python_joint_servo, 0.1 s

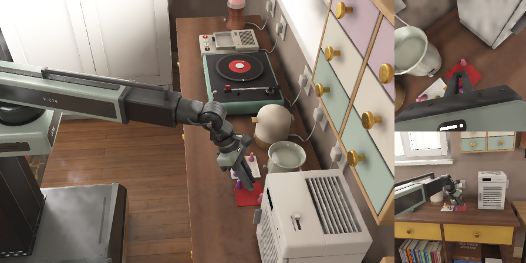R joints 19 122 -7 -61 13, 768 -272 50, 43 -25 -87, -50 -87 0, 11. Torso joints 532. Camera 559 -1020 996, 5 72 -69, 100 -7 -1
arm.servo_j([0.329, 0.122, -0.115, -1.059, 0.223])
arm.gripper.move(0.011)
torso.move(0.532)

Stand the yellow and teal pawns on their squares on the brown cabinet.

arm.servo_j([0.330, 0.124, -0.109, -1.069, 0.220])
arm.gripper.move(0.000)
